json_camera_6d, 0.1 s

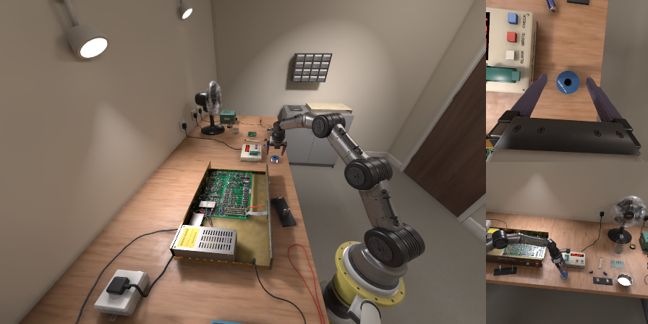R 198 -53 1012, 4 53 85, 100 5 -8, 80. Camera 576, 0 -83 -56
{"arm": {"position": [0.198, -0.053, 1.012], "rotation": [0.085, -0.847, 0.524, 0.996, 0.050, -0.080], "gripper": 0.080}}

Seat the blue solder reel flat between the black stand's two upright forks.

{"arm": {"position": [0.199, -0.047, 1.015], "rotation": [0.085, -0.852, 0.517, 0.996, 0.051, -0.080], "gripper": 0.075}}
